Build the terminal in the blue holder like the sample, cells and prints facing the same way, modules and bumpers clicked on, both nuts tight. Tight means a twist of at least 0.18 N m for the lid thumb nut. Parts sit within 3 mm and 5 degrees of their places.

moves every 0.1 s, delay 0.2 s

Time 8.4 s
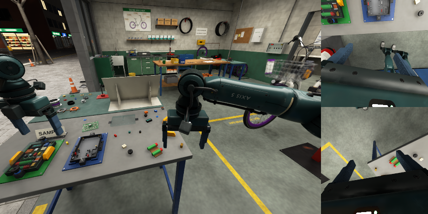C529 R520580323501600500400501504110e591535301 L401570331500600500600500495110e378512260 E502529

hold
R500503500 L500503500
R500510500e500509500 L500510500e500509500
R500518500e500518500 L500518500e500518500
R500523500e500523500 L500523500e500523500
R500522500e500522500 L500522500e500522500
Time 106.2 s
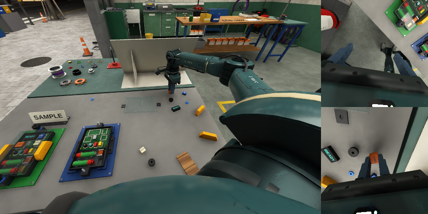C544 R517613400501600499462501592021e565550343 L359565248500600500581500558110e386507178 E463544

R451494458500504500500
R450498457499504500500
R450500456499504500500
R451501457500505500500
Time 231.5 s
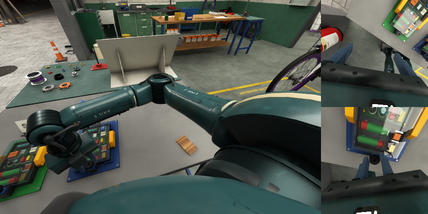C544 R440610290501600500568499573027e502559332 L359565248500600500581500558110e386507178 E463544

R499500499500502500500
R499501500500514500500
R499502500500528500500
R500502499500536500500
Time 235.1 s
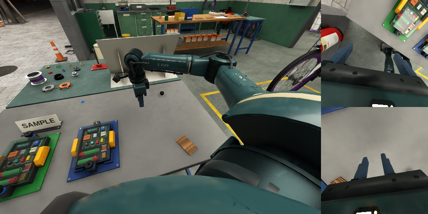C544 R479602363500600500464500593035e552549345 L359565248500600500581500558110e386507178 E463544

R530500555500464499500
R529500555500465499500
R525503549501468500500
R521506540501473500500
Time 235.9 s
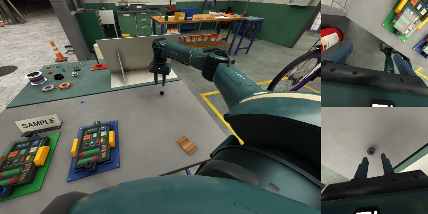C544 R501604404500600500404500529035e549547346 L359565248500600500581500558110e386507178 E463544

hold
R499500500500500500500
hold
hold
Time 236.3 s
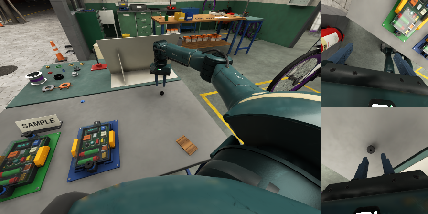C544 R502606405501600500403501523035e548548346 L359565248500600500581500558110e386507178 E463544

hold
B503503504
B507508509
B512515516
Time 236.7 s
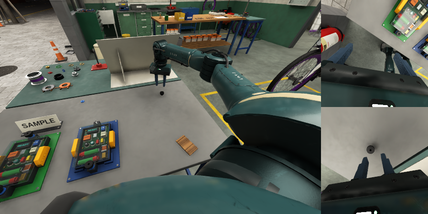C544 R501606405501600500403501523035e548548346 L359565248500600500581500558110e386507178 E463544

B516521522
B520526528
B523530533
B526533536
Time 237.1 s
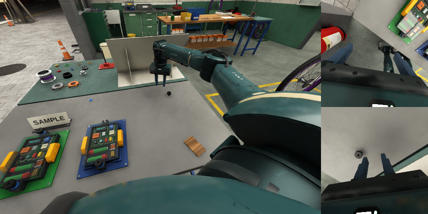C544 R501606405500600500403500523035e547548346 L359565248500600500581500558110e386507178 E463544

B527536538
B528537539
B528537540
B527535539
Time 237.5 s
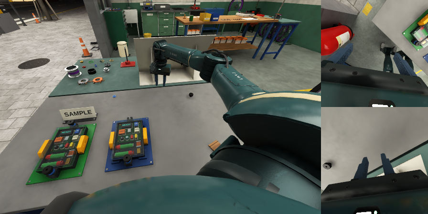C544 R501606405501600500403501523035e548548346 L359565248500600500581500558110e386507178 E463544

B525533536
B523531533
B520526528
B516521523
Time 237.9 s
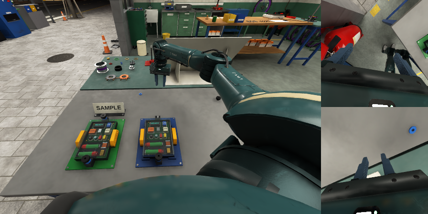C544 R501606405501600500403501523035e548548346 L359565248500600500581500558110e386507178 E463544

B512515517
B507509510
B503503504
hold
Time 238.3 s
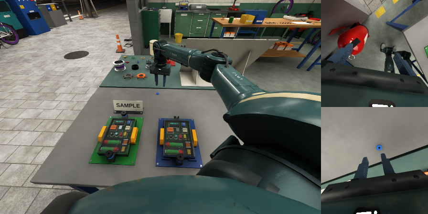C544 R502606405501600500403501523035e548548346 L360565248501600500581500558110e386507178 E463544

hold
hold
hold
R499503500
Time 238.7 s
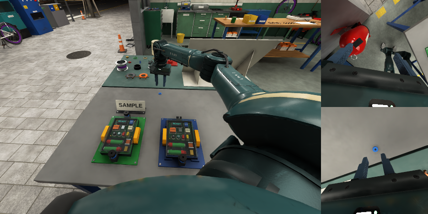C544 R501606405501600500403501523035e547548346 L359565248500600500581500558110e386507178 E463544

R498507500
R498512500
R498514500499499500500
R499512500
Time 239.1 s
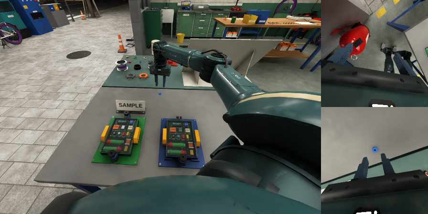C544 R501607405501600500403500523035e547549346 L359565248500600500581500558110e386507178 E463544

R499508500
R500504500
hold
hold
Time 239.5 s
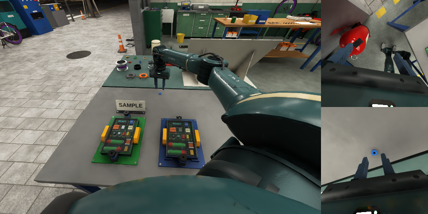C544 R500612405501600499403501522035e545551346 L359565248500600500581500558110e386507178 E463544

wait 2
R500502500
R500506500
R501512500
R501516501
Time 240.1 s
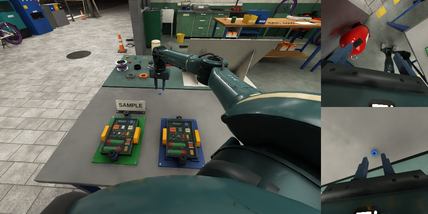C544 R501613405501600499403501522035e545551346 L359565248500600500581500558110e386507178 E463544

R500517501
R500515500
R500511500
R500506500
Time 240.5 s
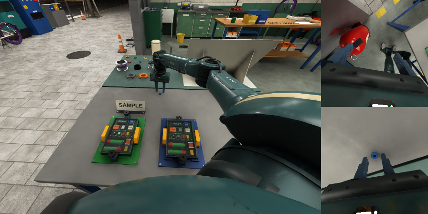C544 R501619406501600499403501522035e544554345 L359565248500600500581500558110e386507178 E463544

R500502500
hold
R500500500500500500466
R500500500
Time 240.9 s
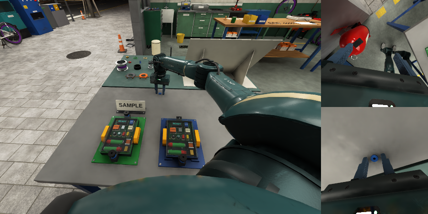C544 R501622405500600499403501522035e543555345 L359565248500600500581500558110e386507178 E463544

hold
hold
hold
hold
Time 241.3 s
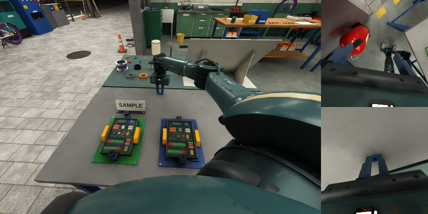C544 R501622405500600499403501522018e544555345 L359565248500600500581500558110e386507178 E463544

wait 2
R500493500
R500483499
R503469492500499500500
R507462483500497500500
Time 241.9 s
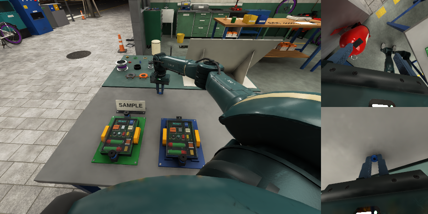C544 R501620405500600499403501522018e544555345 L359565248500600500581500558110e386507178 E463544

R513465469500497500500
R518474457499497500500
R522484448499496500500
R523491444499496500500
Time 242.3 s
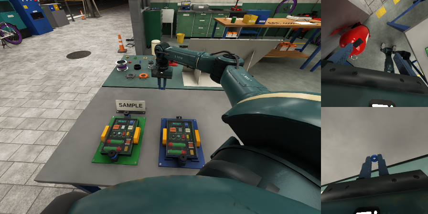C544 R505606396501600500402501519018e557549345 L359565248500600500581500558110e386507178 E463544

R524497442499496499500
R524500441499496499500
R524501442499496500500
R523502444498496500500
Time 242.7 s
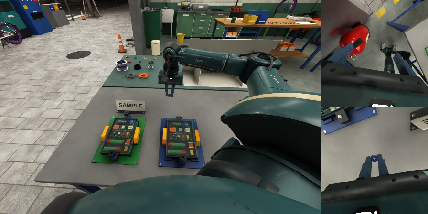C544 R515602372501600501401501513018e579547338 L359565248500600500581500558110e386507178 E463544

R520506453498496500500
R515511464499497500500
R509513478
R503512491
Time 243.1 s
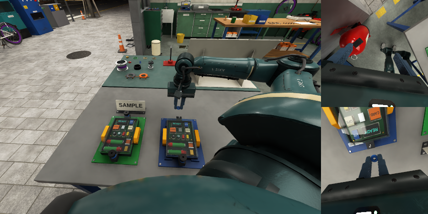C544 R524603351501600500400501507018e594545328 L359565248500600500581500558110e386507178 E463544

R500509499
R499506501
R500503500
R500502500
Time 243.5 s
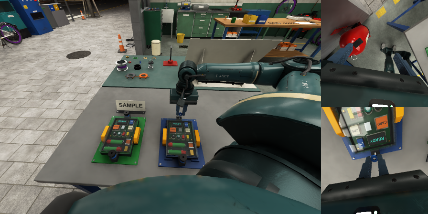C544 R525608347501600499400501507018e597545325 L359565248500600500581500558110e386507178 E463544

hold
hold
hold
R500502499
R499503499
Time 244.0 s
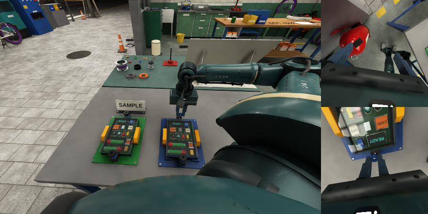C544 R525609347501600499400501507018e597545326 L359565248500600500581500558110e386507178 E463544

R499504499
R499504500
R500505500500499500500
R500506500
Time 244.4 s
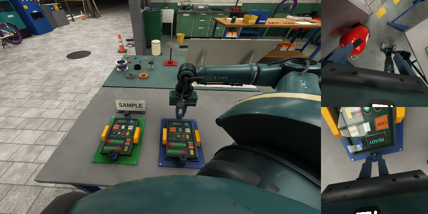C544 R525610346501600499400501507018e596545326 L359565248500600500581500558110e386507178 E463544

hold
hold
hold
R500503501
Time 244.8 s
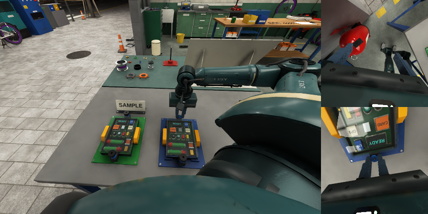C544 R525612346501600499400501506018e596546326 L359565248500600500581500558110e386507178 E463544

R500505501
R500506500
R500505500500500500510
R500503500500500500508
hold
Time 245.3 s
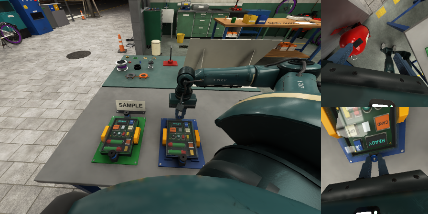C544 R525614347501600499400501506018e596546326 L359565248500600500581500558110e386507178 E463544

hold
hold
hold
R500491500
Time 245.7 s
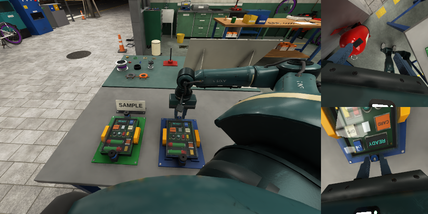C544 R525614347501600499400501506026e596546326 L359565248500600500581500558110e386507178 E463544

R502481500
R514474505500502500500
R530473511500503500500
R546482517500503500500
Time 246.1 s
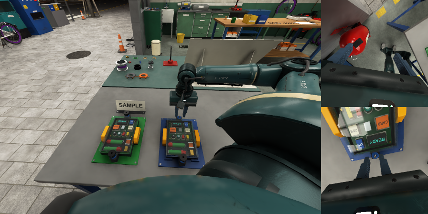C544 R526609347501600499400501506026e597545326 L360565248500600500581500558110e386507178 E463544

R556493520500504500516
R561499521500504500500e525491468
R561500521500504500500
R561499522500504500500
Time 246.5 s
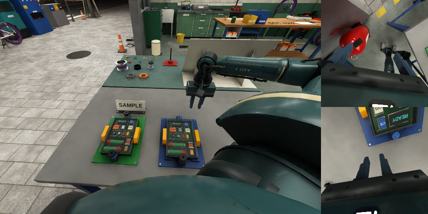C544 R546603354500600499401500512032e607540314 L359565248500600500581500558110e386507178 E463544

R561499522500504499500
R561500522500504499500
R561500522500504499500
R561500522501505500500e503501494
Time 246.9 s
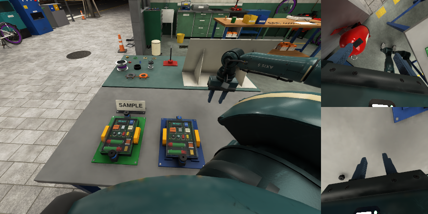C544 R572602364500600499402500518042e614537303 L359565248500600500581500558110e386507178 E463544

R561500522501505500500e501502498
R560502521500504500500e498503505
R558506521500504499500e495505511
R549514519500503499500
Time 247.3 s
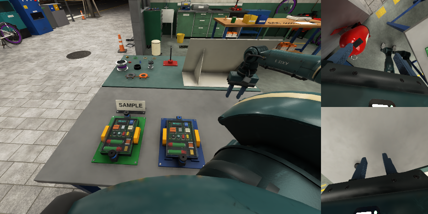C544 R599602373500600499403500524042e615537300 L359565248500600500581500558110e386507178 E463544

R539520515501503499500
R523520509
R509516504500501499500
R501509502
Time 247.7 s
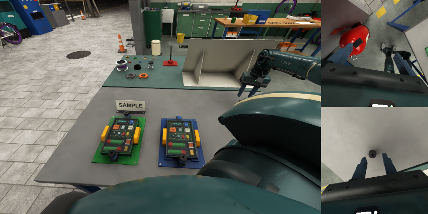C544 R618609380500600499404500529042e612539306 L359565248500600500581500558110e386507178 E463544

hold
hold
R499500500
hold
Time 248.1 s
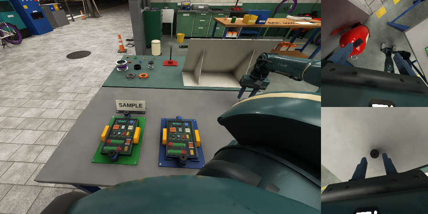C544 R619612380500600499404501530042e611539308 L359565248500600500581500558110e386507178 E463544

hold
hold
R500504500
R500509500500501501500
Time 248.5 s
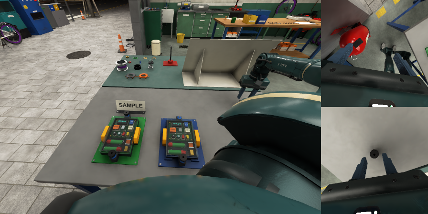C544 R619612380501600499404501530042e611539308 L359565248500600500581500558110e386507178 E463544

R500514500
R500517500
R500514500
R500509500
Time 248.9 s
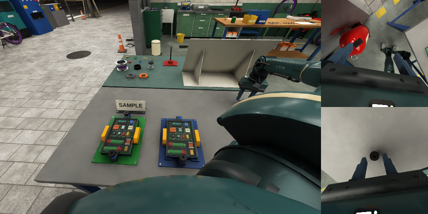C544 R619616380500600499405500530042e610540309 L359565248500600500581500558110e386507178 E463544

R500504500
hold
hold
R500500500501500500460
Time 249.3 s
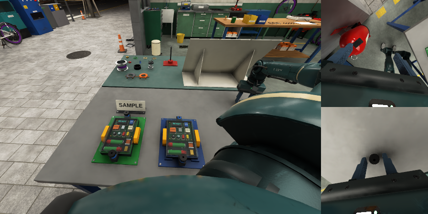C544 R619620380500600499405500530042e610540310 L359565248500600500581500558110e386507178 E463544

R500500500501500500460
R500500500500500500464
hold
R500500500
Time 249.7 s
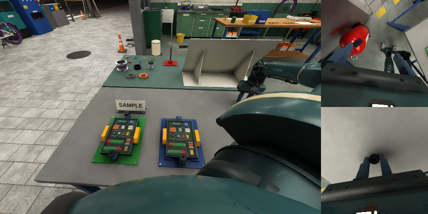C544 R619620380500600500405500530026e610540310 L359565248500600500581500558110e386507178 E463544

hold
hold
hold
hold
